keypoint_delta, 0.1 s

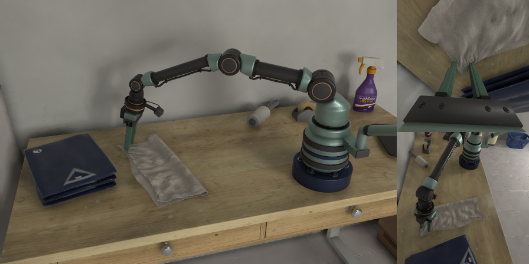R -242 692 1137, -22 97 6, -22 1 -98, 30. Camera 718, 0 50 87, 100 1 0

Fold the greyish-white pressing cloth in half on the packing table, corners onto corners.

R500499500
